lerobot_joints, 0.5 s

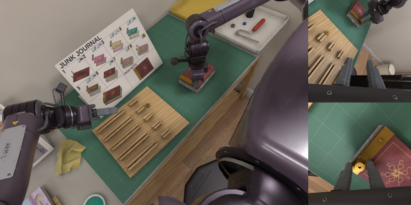R joints 64 54 -92 103 -70 -19 94, 409 -234 60, 0 1 -100, 66 -75 0, 28. L joints 97 46 -118 81 -45 61 -97, 496 133 250, -32 -76 -57, -71 -21 67, 26. Torso joints 824. Base. Camera 118 250 831, 41 -33 -85, -77 -63 -13
{"right_j1.pos": 64.3, "right_j2.pos": 53.6, "right_j3.pos": -92.2, "right_j4.pos": 102.6, "right_j5.pos": -69.9, "right_j6.pos": -19.4, "right_j7.pos": 94.1, "right_grip.pos": 25, "left_j1.pos": 97.1, "left_j2.pos": 45.7, "left_j3.pos": -118.0, "left_j4.pos": 81.2, "left_j5.pos": -44.8, "left_j6.pos": 60.9, "left_j7.pos": -97.1, "left_grip.pos": 24, "t1.pos": 824.5, "forward.pos": 0.0, "left.pos": 0.0, "turn_left.pos": 0.0}

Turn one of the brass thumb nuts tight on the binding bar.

{"right_j1.pos": 69.7, "right_j2.pos": 53.5, "right_j3.pos": -99.1, "right_j4.pos": 103.5, "right_j5.pos": -66.9, "right_j6.pos": -17.6, "right_j7.pos": 36.6, "right_grip.pos": 25, "left_j1.pos": 97.1, "left_j2.pos": 45.7, "left_j3.pos": -117.9, "left_j4.pos": 81.2, "left_j5.pos": -44.8, "left_j6.pos": 60.9, "left_j7.pos": -97.1, "left_grip.pos": 24, "t1.pos": 824.3, "forward.pos": 0.0, "left.pos": 0.0, "turn_left.pos": 0.0}
